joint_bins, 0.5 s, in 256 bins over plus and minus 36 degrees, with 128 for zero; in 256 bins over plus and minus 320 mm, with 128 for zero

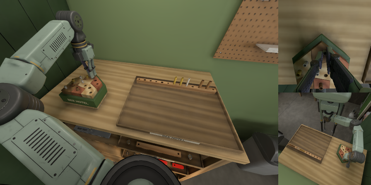R joints -70 107 78 75 75 106 2, 719 285 114, -1 -2 -100, -19 -98 2, 9. Torso joints 598. Base. Head 2 45. Camera 237 3 450, 71 2 -70, 3 -100 0

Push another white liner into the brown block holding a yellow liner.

128 128 128 129 128 127 128 52 128 128 128 128 128 128
